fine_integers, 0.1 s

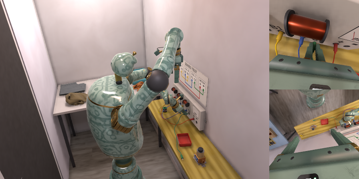R 333 -101 587, 0 0 -100, 0 100 0, 110. L 515 259 86, 65 11 -75, 16 -99 -1, 11. Base. Camera 80 -1139 1072, 3 89 -46, 99 -8 -8
33332,-10087,58694,12,-31372,9,11000,51513,25889,8638,-28728,-2215,-10841,1128,0,0,0

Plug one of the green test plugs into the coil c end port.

33306,-10110,58702,11,-31376,6,11000,52604,26140,8750,-28723,-2207,-10888,0,2,-1,-1
